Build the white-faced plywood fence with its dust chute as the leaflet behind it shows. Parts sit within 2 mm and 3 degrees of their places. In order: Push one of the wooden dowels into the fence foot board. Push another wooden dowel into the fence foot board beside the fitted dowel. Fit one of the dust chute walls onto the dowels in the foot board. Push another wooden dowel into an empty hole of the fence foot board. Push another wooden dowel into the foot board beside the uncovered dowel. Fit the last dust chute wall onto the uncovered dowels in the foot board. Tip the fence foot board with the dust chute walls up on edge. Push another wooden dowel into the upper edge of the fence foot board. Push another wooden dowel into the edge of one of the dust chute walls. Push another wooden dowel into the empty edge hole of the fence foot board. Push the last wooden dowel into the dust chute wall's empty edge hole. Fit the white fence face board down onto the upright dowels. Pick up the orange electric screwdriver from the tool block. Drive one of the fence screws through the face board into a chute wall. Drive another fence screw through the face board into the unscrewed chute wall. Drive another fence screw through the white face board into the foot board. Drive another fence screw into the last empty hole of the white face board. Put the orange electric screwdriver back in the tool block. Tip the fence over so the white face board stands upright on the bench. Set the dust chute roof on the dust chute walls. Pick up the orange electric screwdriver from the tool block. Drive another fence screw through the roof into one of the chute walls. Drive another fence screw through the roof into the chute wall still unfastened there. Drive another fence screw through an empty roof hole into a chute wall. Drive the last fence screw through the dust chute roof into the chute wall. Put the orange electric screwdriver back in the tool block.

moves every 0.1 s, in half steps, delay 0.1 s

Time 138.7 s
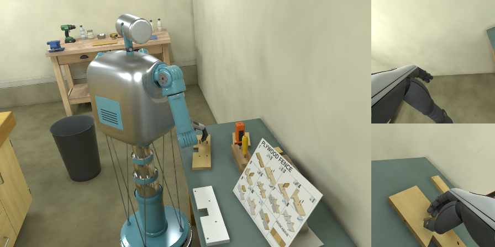C528 R500750666503600499599497513018t516530625i524564625m506563625e486701591 L443689760500600500439500421096t515512623i521394624m504394625e362672744

R507480500e513496501
R515486502
R520492502
R520500502
R513508501
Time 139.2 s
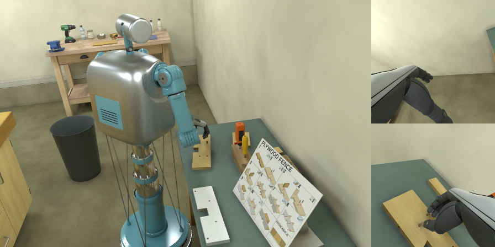C528 R503746667504600499599497513018t516530625i524564625m506563625e489700591 L443689760500600500439500421096t515512623i521394624m504394625e361672743

R505516499
R500518500
R498520499
R498522499
R498526499t500499500
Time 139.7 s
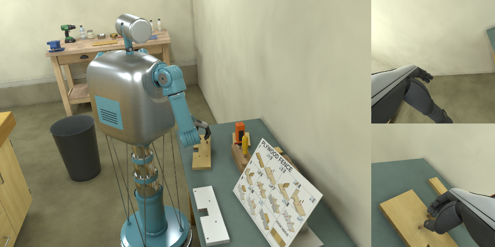C528 R505749667503600500599497513018t515531624i524564625m506563625e489700591 L443689760500600500439500421096t515512623i521394624m504394625e361672743

R499530497
R498534496
R499534495t502498501
Rt504497502
Rt504495502
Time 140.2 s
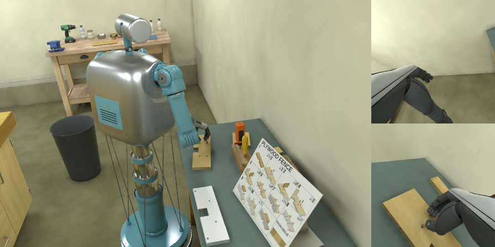C528 R504750668503600501599497513015t512533623i524564625m506563625e488700591 L442689760500600500439500421096t515512623i521394624m504394625e361672743

Rt505494502
hold
Rt506493503
R503528495
R503518495t507492504
R505502496
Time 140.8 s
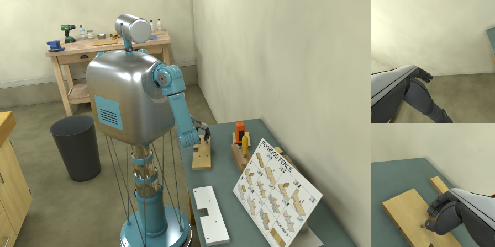C528 R504750667502600500599498513016t514532623i524564625m506563625e488700591 L442689760500600500439500421096t515512623i521394624m504394625e361672743

R504486498t506492503
R500470500t504494501
R500456500t498502499e510498503
R500460500t496505498
R500476500t496505498
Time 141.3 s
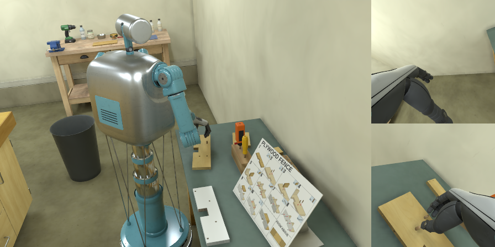C528 R505743667503600499599497513022t519527626i524564625m506563625e489700591 L443689760500600500439500421096t515512623i521394624m504394625e362672744

hold
hold
Rt499500500
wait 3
Rt500495502i500507502m500503501
Rt500481503i500521503m500515503
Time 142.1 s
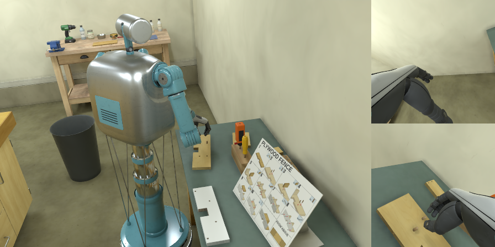C528 R505741667504600499599497513019t515530624i524564626m506563625e490700591 L443689760500600500439500421096t515512623i521394624m504394625e362672744

Rt500468501i498533501m499529502
Rt500465497i497533497m498531501
Rt500475496i497522496m498529497
hold
hold
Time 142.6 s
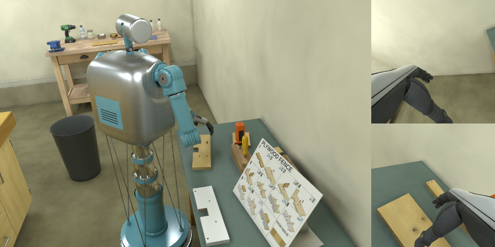C528 R505741667503600499599497513096t515491624i521603625m505601627e490700591 L443689760500600500439500421096t515512623i521394624m504394625e362672744

hold
hold
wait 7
R527492490503500502500
R558484480507498504500
R583478472509498505500
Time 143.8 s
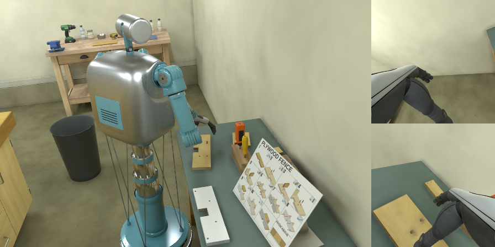C528 R509740666503600501599497513096t515488623i521606624m504607625e491699590 L443689760500600500439500421096t515512623i521394624m504394625e362672744

R599474470509498505500e564456450
R606470474509496505500e568450454
R608470477509496505500e563448460
R609474480509498505500e556448468
R610478483508498507500
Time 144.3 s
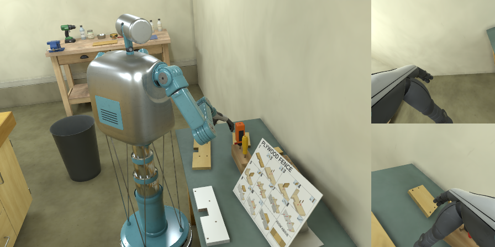C528 R535733659497600509599501516096t515488623i521606624m504607625e506688578 L443689760500600500439500421096t515512623i521394624m504394625e362672744

R610482483508496507500
R611484481509496505500
R610490474509498505500
R608498466510498503500
R603506458510496503500
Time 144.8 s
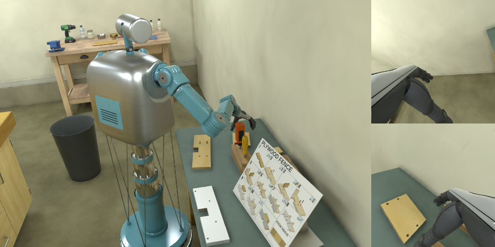C528 R564729654491598516598506519096t515488623i521606624m504607625e518675573 L443689760500600500439500421096t515512623i521394624m504394625e361672743

R598512451509496501500e524460486
R594524446510496499500
R587538442510496499500
R579554444509498496500
R571564449508498493500
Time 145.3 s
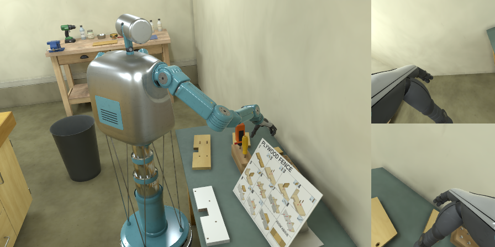C528 R589736640489596524597505524096t515488623i521606624m504607625e524667570 L443689760500600500439500421096t515512623i521394624m504394625e362672744

R553558461506498494500
R537544473503500495500
R522530483
R514520487501500498500
R508510493
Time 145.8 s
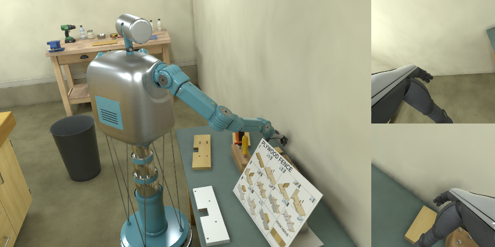C528 R601747632493596528597500525096t515488623i521606624m504607625e525671577 L443689760500600500439500421096t515512623i521394624m504394625e362672744

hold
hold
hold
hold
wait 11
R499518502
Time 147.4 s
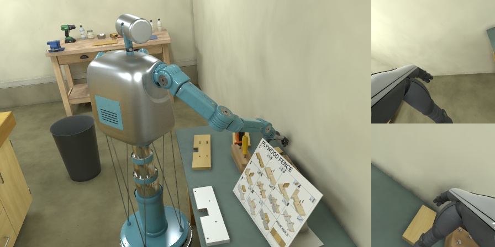C528 R601748632493596528597500525096t515488623i521606624m504607625e526671578 L443689760500600500439500421096t515512623i521394624m504394625e362672744

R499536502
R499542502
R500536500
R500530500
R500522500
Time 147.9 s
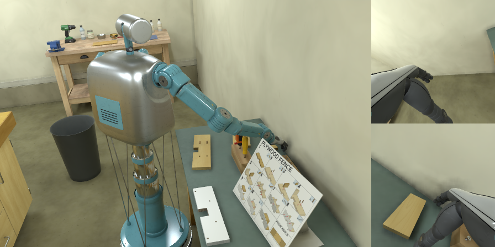C528 R601757632493596529597500525096t515488623i521606624m504607625e525676583 L443689760500600500439500421096t515512623i521394624m504394625e362672744

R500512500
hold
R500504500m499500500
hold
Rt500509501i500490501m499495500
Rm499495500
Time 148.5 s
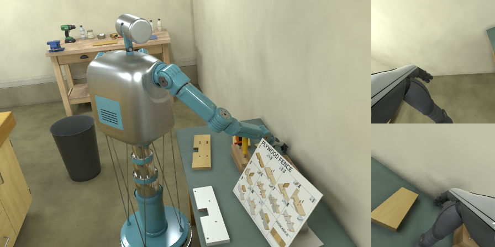C528 R601758632493596529597499525096t515488623i521606624m505606625e525677585 L443689760500600500439500421096t515512623i521394624m504394625e362672744

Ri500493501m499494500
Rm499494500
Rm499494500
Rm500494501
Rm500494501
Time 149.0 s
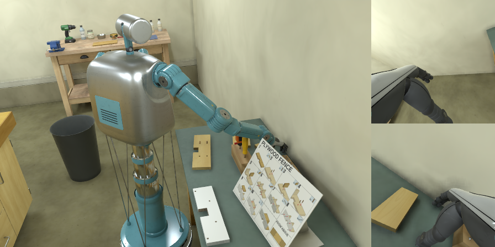C528 R601758632494596529597499525087t515497624i521596625m504600624e525677585 L443689760500600500439500421096t515512623i521394624m504394625e362672744

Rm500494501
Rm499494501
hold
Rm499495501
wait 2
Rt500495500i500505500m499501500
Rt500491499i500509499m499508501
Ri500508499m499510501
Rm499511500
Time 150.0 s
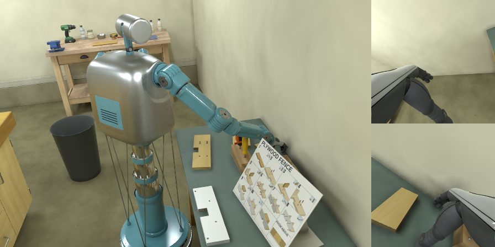C528 R601758632494596529597499525096t515490624i521604625m504599626e525677585 L443689760500600500439500421096t515512623i521394624m504394625e362672744

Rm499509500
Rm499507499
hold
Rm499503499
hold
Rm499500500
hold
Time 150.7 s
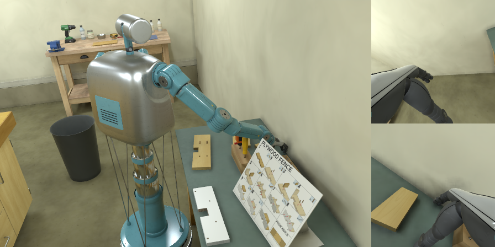C528 R601758632494596529597499525096t515488623i521605624m504609625e525677585 L443689760500600500439500421096t515512623i521394624m504394625e362672744

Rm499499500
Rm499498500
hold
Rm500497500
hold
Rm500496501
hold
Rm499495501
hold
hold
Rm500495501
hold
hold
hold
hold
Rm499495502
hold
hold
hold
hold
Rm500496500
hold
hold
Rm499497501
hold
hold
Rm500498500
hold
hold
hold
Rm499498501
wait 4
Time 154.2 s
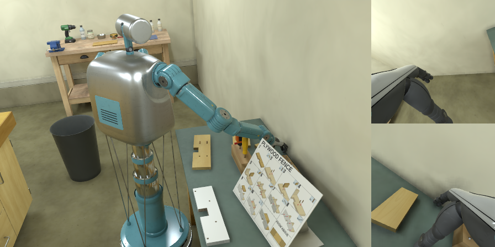C528 R601758632494596529597499525096t515488623i521605624m504606626e525677585 L443689760500600500439500421096t515512623i521394624m504394625e362672744

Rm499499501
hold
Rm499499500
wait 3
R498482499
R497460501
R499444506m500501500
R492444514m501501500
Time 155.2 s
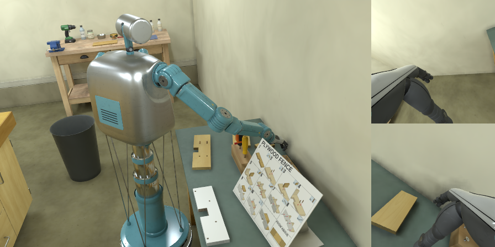C528 R601753632493596528597500525096t515488623i521605624m503605625e525675582 L443689760500600500439500421096t515512623i521394624m504394625e362672744

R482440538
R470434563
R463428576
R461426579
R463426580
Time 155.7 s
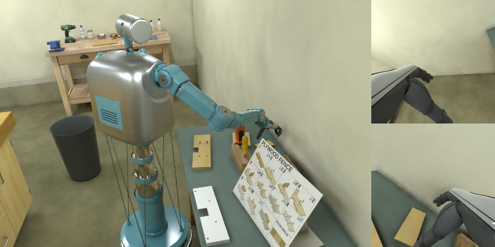C528 R594736646493596528597500525096t515488623i521605624m504606625e525670576 L443689760500600500439500421096t515512623i521394624m504394625e362672744

R463426580
R461426579
R461428579
R467436569
R475450555e516498532
